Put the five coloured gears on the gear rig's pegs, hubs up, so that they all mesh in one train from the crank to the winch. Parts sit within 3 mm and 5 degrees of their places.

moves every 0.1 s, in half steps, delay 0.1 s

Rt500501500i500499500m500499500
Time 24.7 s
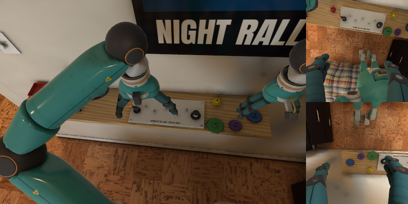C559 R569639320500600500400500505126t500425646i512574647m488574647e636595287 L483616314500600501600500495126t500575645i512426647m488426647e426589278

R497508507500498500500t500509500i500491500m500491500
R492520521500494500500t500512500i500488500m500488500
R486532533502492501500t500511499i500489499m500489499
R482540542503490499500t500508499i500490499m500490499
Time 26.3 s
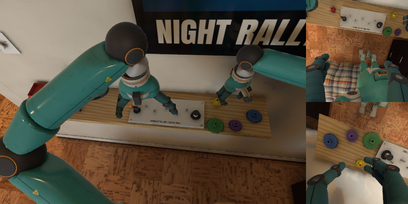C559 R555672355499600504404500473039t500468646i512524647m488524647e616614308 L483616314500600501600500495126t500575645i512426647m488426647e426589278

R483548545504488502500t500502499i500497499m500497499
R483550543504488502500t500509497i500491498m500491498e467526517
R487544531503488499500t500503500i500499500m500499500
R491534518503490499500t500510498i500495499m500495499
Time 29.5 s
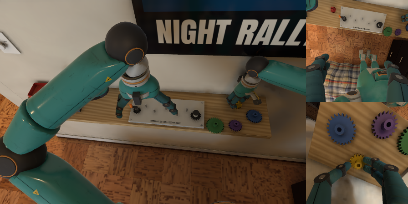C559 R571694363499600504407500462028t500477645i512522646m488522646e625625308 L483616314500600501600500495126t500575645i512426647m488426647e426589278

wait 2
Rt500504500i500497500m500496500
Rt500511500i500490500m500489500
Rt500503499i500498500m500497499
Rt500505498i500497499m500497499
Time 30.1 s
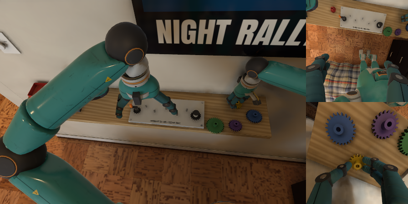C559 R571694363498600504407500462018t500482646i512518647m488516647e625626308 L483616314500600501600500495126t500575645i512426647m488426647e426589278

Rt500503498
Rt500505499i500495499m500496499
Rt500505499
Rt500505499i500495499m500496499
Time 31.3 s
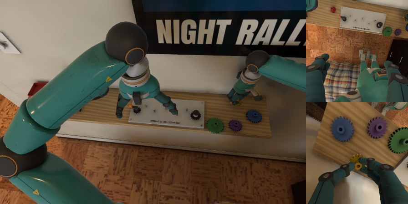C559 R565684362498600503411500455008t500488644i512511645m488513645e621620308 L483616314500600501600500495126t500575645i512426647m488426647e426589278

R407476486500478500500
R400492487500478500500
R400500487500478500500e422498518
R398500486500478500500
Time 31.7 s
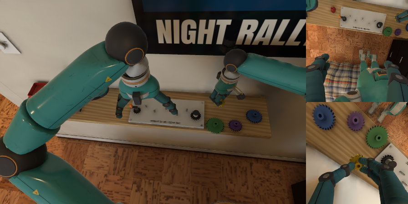C559 R544681359498600503419500441008t500488644i512512645m488513645e606620312 L483616314500600500600500495126t500575645i512426647m488426647e426589278

R401498485500480500500
R401500485500480500500
R398500486502478501500e410502498
R401502485502478501500
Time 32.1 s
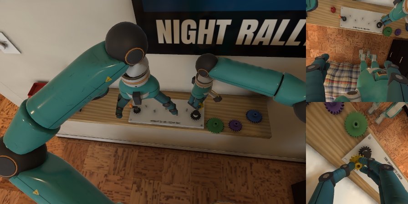C559 R522681355498600502430500429008t500488644i512512645m488513645e586621313 L483616314500600500600500495126t500575645i512426647m488426647e426589278

R410504488502478501500
R425510490500478500500
R453516492500482500500
R475520497502488501500
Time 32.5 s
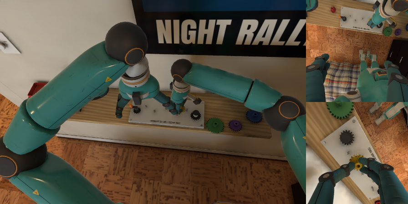C559 R506683353498600501442500419008t500488644i512512645m488513645e571625311 L483616314500600500600500495126t500575645i512426647m488426647e426589278

R491514500502492501500
hold
hold
hold
R503502499500502500500
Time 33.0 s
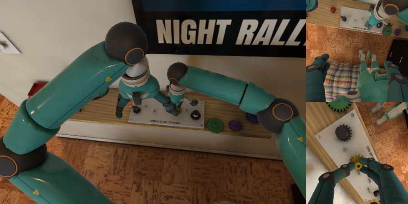C559 R505685353497600502445500417008t500488644i512512645m488513645e570626311 L483616314500600501600500495126t500575645i512426647m488426647e426589278

R504504497499506502500
R502504496497506501500
R502504496497506501500
R500506496497506501500
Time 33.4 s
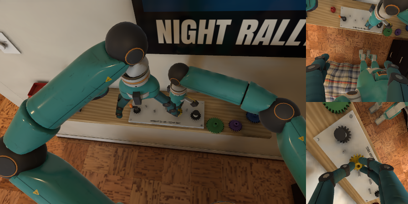C559 R505686352497600501441499419008t500488644i512512645m488513645e571626311 L483616314500600501600500495126t500575645i512426647m488426647e426589278

R501508498
R500510500500500500500
R500512500
R500512500
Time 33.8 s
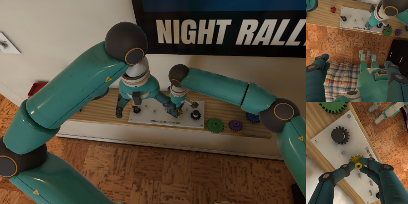C559 R505688352496600501440498420008t500488644i512512645m488513645e571627312 L483616314500600501600500495126t500575645i512426647m488426647e426589278

R500512500
R500512500
R500512500
R500512500
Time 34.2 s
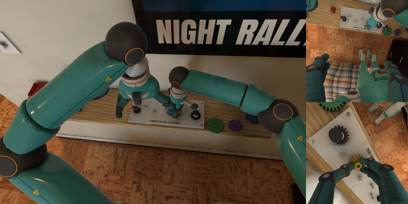C559 R505690352496600501440498420008t500488644i512511645m488513645e571629312 L483616314500600501600500495126t500575645i512426647m488426647e426589278

R500512500
R500510500t500506498i500496498
hold
Ri500495499m500493498
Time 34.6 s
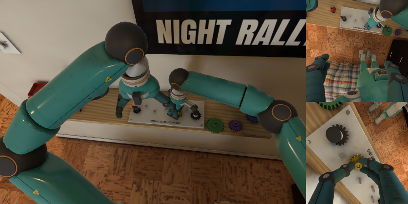C559 R505692352496600501440498420007t500488644i512511645m488512645e571630312 L483616314500600501600500495126t500575645i512426647m488426647e426589278

Rt500508497i500494498m500492497
Rt500509497i500493498m500491497
Rt500505499i500497499m500495499
R501504498t500499500i500501500m500501500
Rt500498500i500502500m500502500
R500502500t500497500i500503500m500503500
R500496500t500496500i500504500m500504500
R500488500t500493500i500506500m500506500e499488497
R501470498t500493501i500506501e502478496
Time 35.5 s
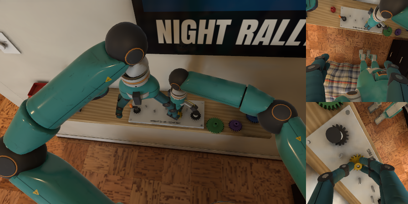C559 R505692352496600500440498420015t500484644i512514645m488516646e571629312 L483616314500600500600500495126t500575645i512426647m488426647e426589278

R499452497i500506501m500504501e498472495
R497446492t500497501i500504501e499470493
R497442488m500502501
R498448477
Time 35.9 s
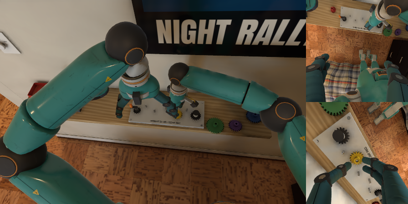C559 R505682350496600501440498420026t500478645i512521646m488521646e571622310 L483616314500600501600500495126t500575645i512426647m488426647e426589278

R496454467
R495464464i500501501
R495474469
R497486479
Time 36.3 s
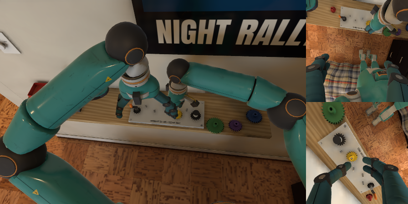C559 R504672344496600501440499420027t500478645i512522647m488522647e574617310 L483616314500600501600500495126t500575645i512426647m488426647e426589278

hold
hold
R500500500
hold
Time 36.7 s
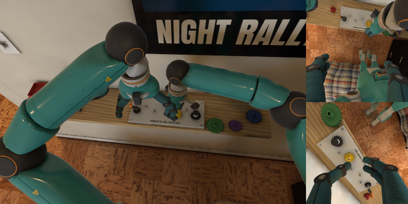C559 R504671342496600501440498420027t500478645i512522647m488522647e574617310 L483616314500600500600500495126t500575645i512426647m488426647e426589278

R508500493 Lt500492500i500509500m500509500
R524500483e531488504 Lt500488500i500512500m500512500
R543500472e558480504 Lt500489500i500511500m500511500
R560500458 Lt500491500i500511500m500511500
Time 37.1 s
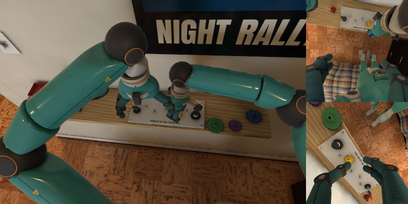C559 R508671338496600501440499420027t500478645i512522647m488522647e581614310 L483617314500600500600500495109t500564646i512438647m488438647e426589278

R575500447 Lt500493500i500511500m500511500
R582502442 Lt500494500i500511500m500511500
R583502438 Lt500494500i500511500m500511500
R583500438e588484483 Lt500494500i500511500m500511500
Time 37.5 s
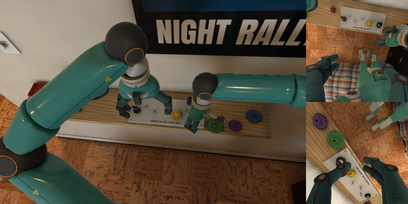C559 R525671326496600502440499420027t500478645i512522647m488522647e602612310 L483616314501600501600499495088t500556646i512451647m488451647e426589278

R585500439e589484477 Lt500493500i500511500m500511500
R586500437e589490472 Lt500492500i500511500m500511500
R585500439e586496469 Lt500491500i500512500m500512500
R585502439e585498463 Lt500491500i500512500m500512500
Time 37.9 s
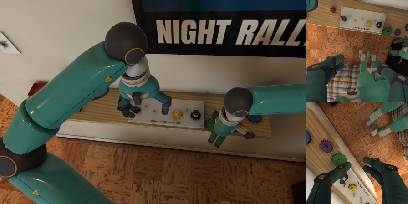C559 R544671313496600502440499420027t500478645i512522647m488522647e621609304 L483617314501600500600500495065t500547646i512464647m488464647e426589278

R585500439e586496455 Lt500491500i500512500m500512500
R584500436e583498449 Lt500490500i500506500m500506500
R579500443e577500446 Lt500489500i500506500m500506500
R569500449e566502447 Lt500488500i500504500m500504500
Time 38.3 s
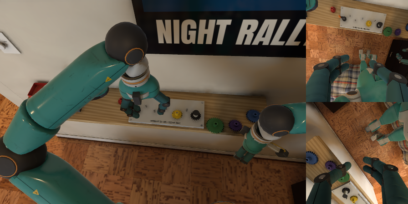C559 R562671300496600502440499420027t500478645i512522647m488522647e640609292 L483616314501600500600499495043t500535646i512475647m488475647e426589278

R554500462e551500454 Lt500497499i500502499m500502499
R537500474 Lt500493498i500507498m500507498
R520498485498500499500 Lt500495500i500501500m500501500
R507500495
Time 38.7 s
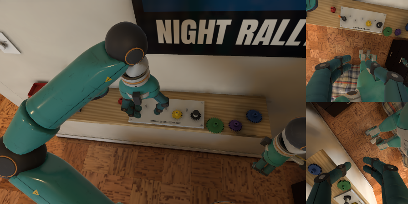C559 R571671293496600501440499420027t500478645i512522647m488522647e648609285 L483616314501600501600500495029t500526645i512480646m488480646e426589278

R503500499 Lt500499500i500500501m500500501
Lt500498500i500499500m500499500
hold
L502500501t500499500
L506500505500502500500
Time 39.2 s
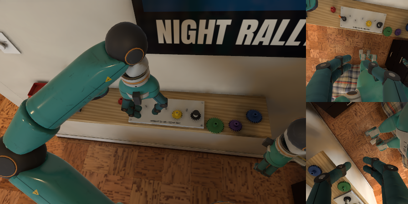C559 R572671293496600501440498420027t500478645i512522647m488522647e649609284 L483616314500600501600500495028t500523646i512478646m488478646e426589278

L514500513500504500500
L523500520502508501500
L534500530501512503500
L544502537501514503500
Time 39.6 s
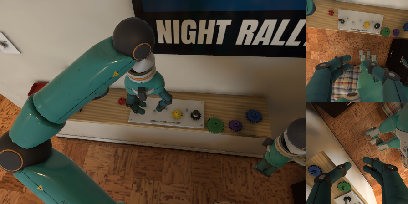C559 R572671293496600501440498420027t500478645i512522647m488522647e648609284 L488616318500600501599500490028t500523645i512478646m488478646e431587282

L557506543504518502500
L568512548504522502500
L577518553503524504500
L586526555503526504500
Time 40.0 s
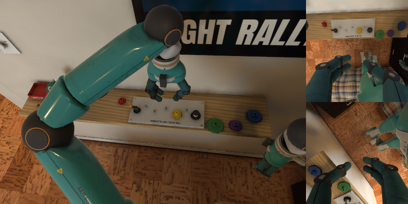C559 R572671293496600501440499420027t500478645i512522647m488522647e648609284 L502618329498600503597503474028t500523645i512478646m488478646e444586291

L597534556502530501500e588504547
L603542554502532501500
L607550550502534501500
L612560544502534501500
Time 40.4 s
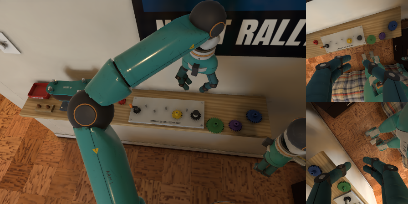C559 R572671293496600501440499420027t500478645i512522647m488522647e648609285 L524627341497600504588505452028t500523645i512478646m488478646e465589302

L616570536500536500500
L614576526500536500500
L611582518500534500500
L608584510498534499500
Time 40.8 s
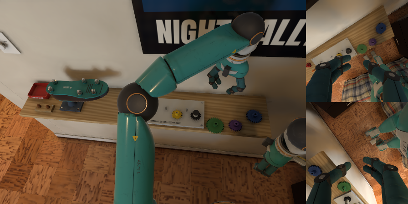C559 R572671293496600501440499420027t500478645i512522647m488522647e648609285 L549644347497600504572505431028t500523645i512478646m488478646e488599309

L601584502499532497500
L594582495499530497500
L584578487499528497500
L575574483499526497500
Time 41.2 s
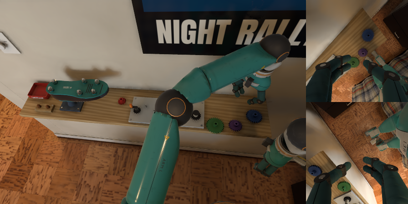C559 R572671293496600501440499420027t500478645i512522647m488522647e648609285 L570662346498600502554503416028t500523645i512478646m488478646e506611310

L565566481496524498500
L553556482496520498500
L542546483499514497500
L531534486501510498500
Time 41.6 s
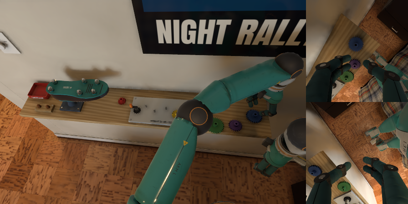C559 R572671293496600501440498420027t500478645i512522647m488522647e648609284 L582674342500600500541500409028t500523645i512478646m488478646e516619308

L520522490500508500500
L509510495
L503502499
hold
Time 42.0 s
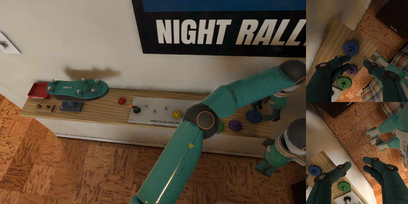C559 R572671293496600501440498420027t500478645i512522647m488522647e649609284 L585677341499600500538500407028t500523645i512478646m488478646e519621307

hold
L500510509
L501520516499500497500
L502526519
L502526519
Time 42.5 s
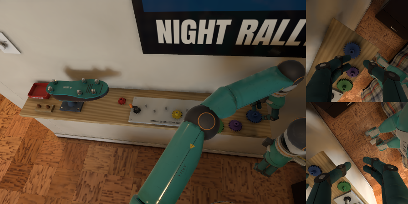C559 R572671293496600501440498420027t500478645i512522647m488522647e649609284 L585681344501600500538499407028t500523645i512478646m488478646e520624307

L503528517
L503528512
L501518507
hold
